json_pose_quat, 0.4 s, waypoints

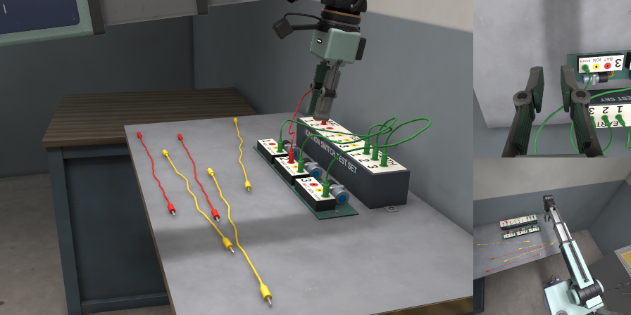R 711 5 233, -18 2 -98, 4 100 1, 19. Base. Camera 343 -805 478, 25 90 -35, 96 -27 0
{"arm": {"position": [0.711, 0.005, 0.233], "rotation": [0.092, -0.018, -0.996, -0.007], "gripper": 0.019}, "base": [0.000, 0.000, 0.000]}

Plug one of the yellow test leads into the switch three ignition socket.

{"arm": {"position": [0.658, -0.044, 0.186], "rotation": [0.235, 0.276, -0.930, 0.069]}}
